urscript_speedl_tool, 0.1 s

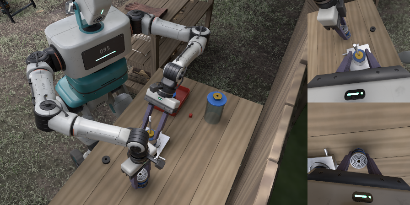R -48 1002 509, 0 100 0, -68 0 -73, 53. L -15 926 672, -34 82 -47, -81 0 58, 52. Base. Camera 1819, 0 74 67, 100 0 0

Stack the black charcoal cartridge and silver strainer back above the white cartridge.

speedl(in_tool([-0.001, 0.002, -0.062, 0.00, 0.00, 0.00]), a=5) # right
rq_move(155) # right
speedl(in_tool([-0.042, -0.028, -0.093, -0.02, 0.05, -0.01]), a=5) # left
rq_move(72) # left
set_base([0.000, 0.000, 0.00])
